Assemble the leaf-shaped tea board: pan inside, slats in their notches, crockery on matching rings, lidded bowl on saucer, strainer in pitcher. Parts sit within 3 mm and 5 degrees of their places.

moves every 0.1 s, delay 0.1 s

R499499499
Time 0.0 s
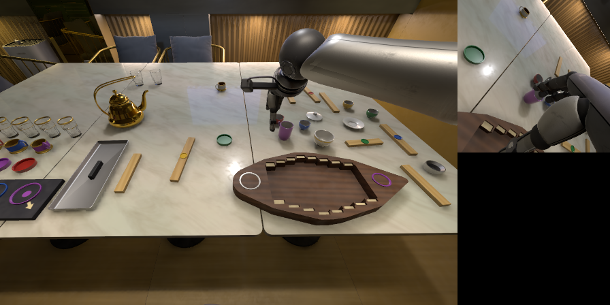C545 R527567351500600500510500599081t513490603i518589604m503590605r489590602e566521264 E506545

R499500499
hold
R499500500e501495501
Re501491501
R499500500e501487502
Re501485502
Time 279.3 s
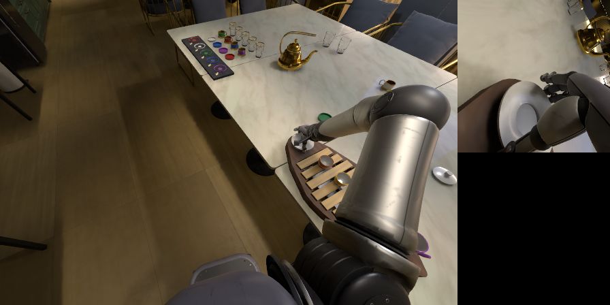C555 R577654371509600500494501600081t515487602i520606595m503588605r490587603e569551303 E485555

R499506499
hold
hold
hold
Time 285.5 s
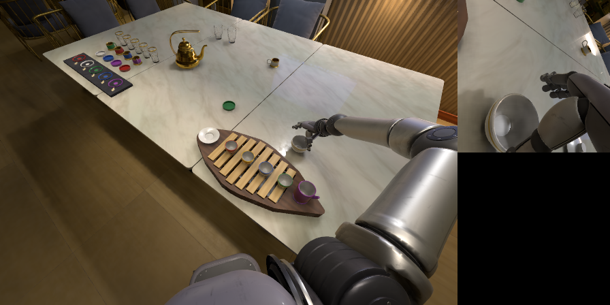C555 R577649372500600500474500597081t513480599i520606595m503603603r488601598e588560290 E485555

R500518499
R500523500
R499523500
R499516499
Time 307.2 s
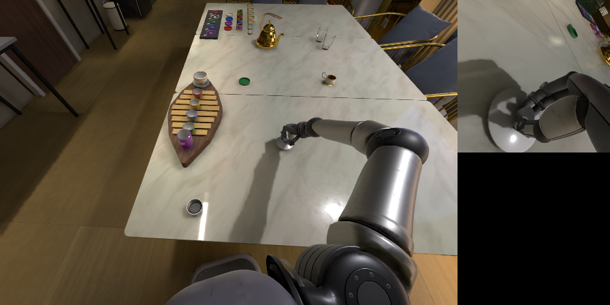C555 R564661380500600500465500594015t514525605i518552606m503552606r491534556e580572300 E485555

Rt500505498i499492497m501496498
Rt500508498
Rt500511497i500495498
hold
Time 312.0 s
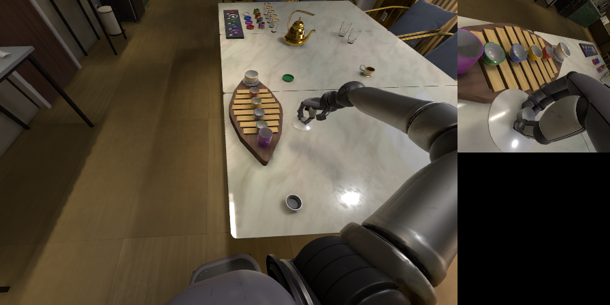C555 R571624376500600500454500589013t513524605i518550605m504551605r491534556e593555287 E485555

B514558491
B513553492
B512548492
B511543493
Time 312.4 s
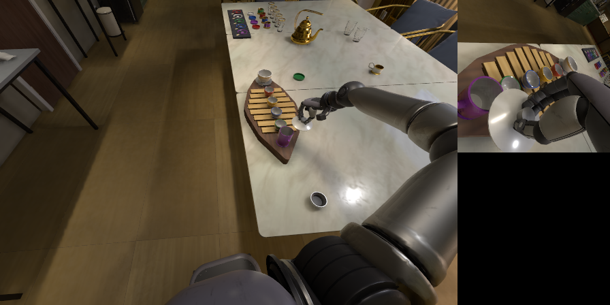C555 R571624376500600500454500589013t513524604i518550605m504551605r491534556e593555287 E485555

B509537495
B507530496
B506523496
B504516497
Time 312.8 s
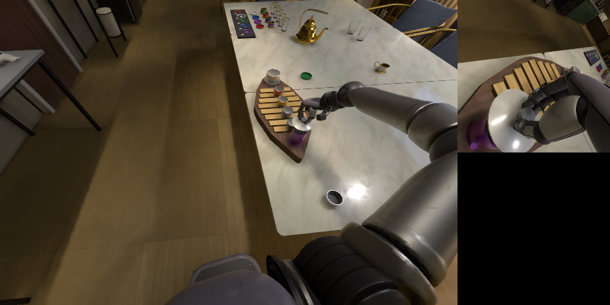C555 R571624376500600500454500589013t513524605i518550605m504551605r491534556e592555287 E485555

B502508499
B502502500
B507500499
B514501497
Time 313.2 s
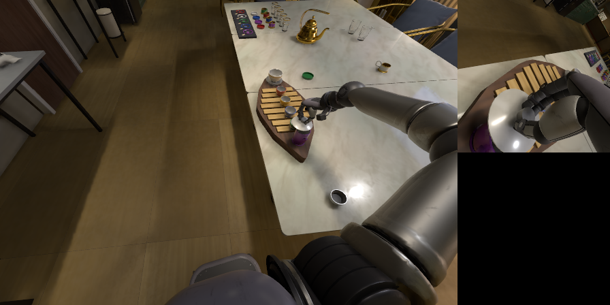C555 R571624376500600500454500589013t513524605i518550605m504551605r491534556e590555287 E485555

B523502495
B531502494
B539502493
B546503492
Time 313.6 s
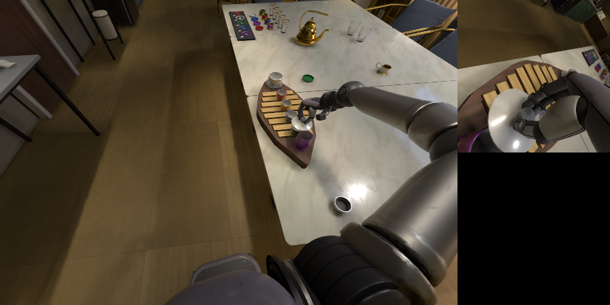C555 R571624376500600500454500589013t513524605i518550605m504551605r491534556e590555285 E485555

B552503491
B556503490
B561503489
B565504488
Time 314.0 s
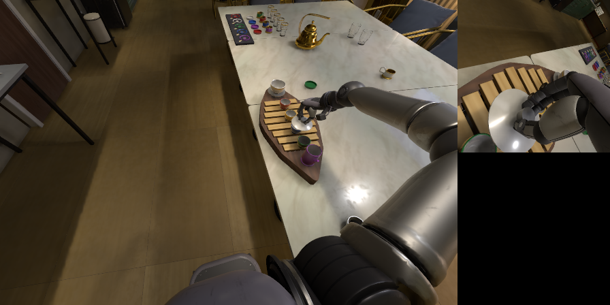C555 R571624376500600500454500589013t513524605i518550605m504551605r491534556e590555284 E485555

B568504487
B569503487
B571503487
B571504488
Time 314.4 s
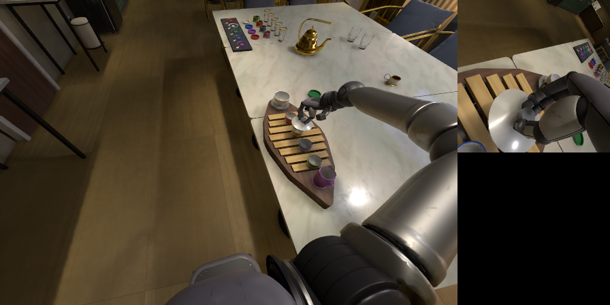C555 R571624376500600500454500589013t513524605i518550605m504551605r491534556e591555283 E485555

B569504488
B567503488
B565503488
B561503488
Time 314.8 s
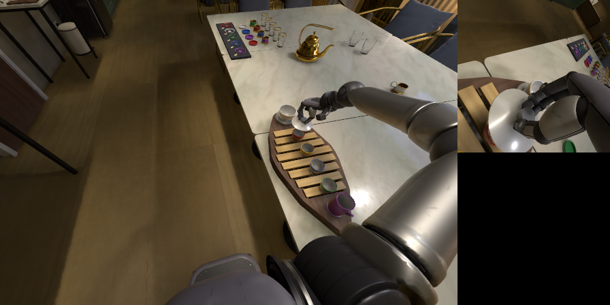C555 R571624376500600500454500589013t513524604i518550605m504551605r491534556e591555283 E485555

B556503489
B550503491
B544503492
B537502493
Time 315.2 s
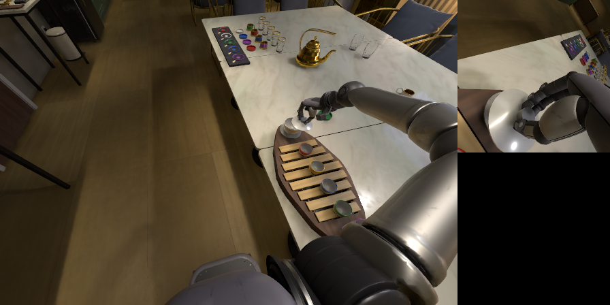C555 R571625375500600500454500589013t513524604i518550605m504551605r491534556e590555284 E485555

B530502495
R500498498 B522501496
B514501497
hold
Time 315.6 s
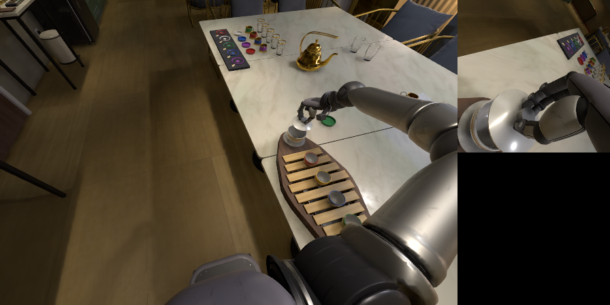C555 R571624375500600500454500589013t513524605i518550605m504551605r491534556e590555285 E485555

hold
hold
hold
hold
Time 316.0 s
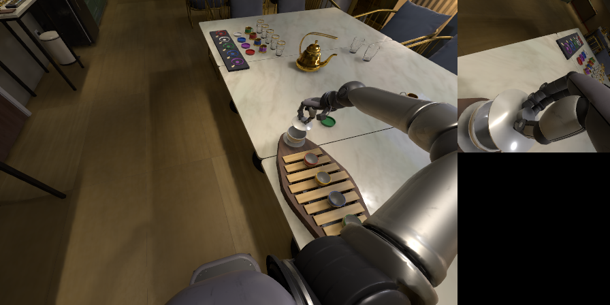C555 R571624376500600500454500589013t513524605i518550605m504551605r491534556e589555287 E485555

hold
hold
hold
R499506499
